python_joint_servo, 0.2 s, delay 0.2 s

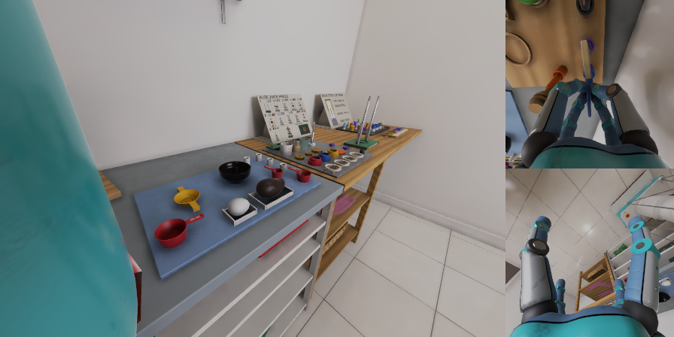R joints 88 87 -62 105 -70 103 130, 410 -388 350, 0 0 -100, 1 100 0, 126, tips 0 -73 123, 72 0 123, 0 72 123, -72 0 123. L joints 17 110 -107 52 1 57 53, 20 848 120, -2 1 -100, -81 59 2, 3, tips 0 7 123, 11 0 122, 0 -9 123, -8 0 123. Torso joints 426. Base. Head 50 25. Camera 136 70 292, 58 69 -42, 76 -64 0
right.servo_j([1.528, 1.526, -1.083, 1.825, -1.230, 1.801, 2.277])
right.gripper.move(0.126)
right.move_thumb(0.000, -0.073, 0.123)
right.move_index(0.072, 0.000, 0.123)
right.move_middle(0.000, 0.072, 0.123)
right.move_ring(-0.072, 0.000, 0.123)
left.servo_j([0.300, 1.917, -1.873, 0.905, 0.014, 0.999, 0.923])
left.gripper.move(0.003)
left.move_thumb(0.000, 0.007, 0.123)
left.move_index(0.011, 0.000, 0.122)
left.move_middle(0.000, -0.009, 0.123)
left.move_ring(-0.008, 0.000, 0.123)
torso.move(0.426)
base.move(0.000, 0.000, 0.000)
head.move(0.870, 0.437)

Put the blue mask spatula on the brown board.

left.gripper.move(0.011)
left.move_thumb(0.000, 0.012, 0.123)
left.move_index(0.016, 0.000, 0.122)
left.move_middle(0.000, -0.013, 0.123)
left.move_ring(-0.012, 0.000, 0.123)
